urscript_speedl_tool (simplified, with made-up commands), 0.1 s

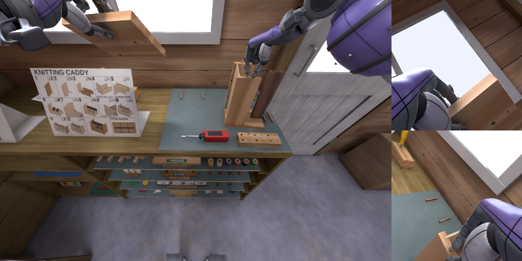R 189 204 444, -2 100 4, -49 -4 87, 5, tips 16 32 124, 16 60 125, 7 44 74, -10 40 66. L -198 67 373, 21 64 74, -18 77 -62, 12, tips 14 -33 125, 23 -61 125, 3 -60 125, -11 -43 56. Base. Head 1 49. Camera 502, 0 75 66, 100 0 0

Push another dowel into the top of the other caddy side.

right: speedl(in_tool([0.000, -0.001, -0.040, 0.00, 0.00, 0.00]), a=5)
right: rq_move(231)
right: set_thumb([0.000, 0.000, 0.000])
right: set_index([0.000, 0.000, 0.000])
right: set_middle([0.000, 0.000, 0.000])
right: set_ring([0.000, 0.000, 0.000])
left: speedl(in_tool([0.000, 0.000, 0.000, 0.00, 0.00, 0.00]), a=5)
left: rq_move(255)
left: set_thumb([0.000, 0.000, 0.000])
left: set_index([0.000, 0.000, 0.000])
left: set_middle([0.000, 0.000, 0.000])
left: set_ring([0.000, 0.000, 0.000])
set_base([0.000, 0.000, 0.00])
set_head([0.00, 0.00])
